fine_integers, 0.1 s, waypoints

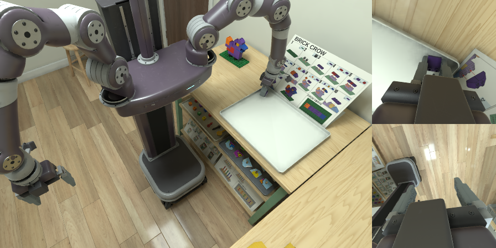R 238 -499 236, 0 0 -100, 0 -100 0, 94. L 181 559 20, 0 0 -100, -32 95 0, 31. Base. Camera 654 -273 866, -51 32 -80, 55 83 -2
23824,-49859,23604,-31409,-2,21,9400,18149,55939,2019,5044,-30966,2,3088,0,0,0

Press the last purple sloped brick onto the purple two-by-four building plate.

23828,-49832,23620,-31407,-2,16,9400,18088,55951,3041,4905,-31004,21,0,31,16,-9
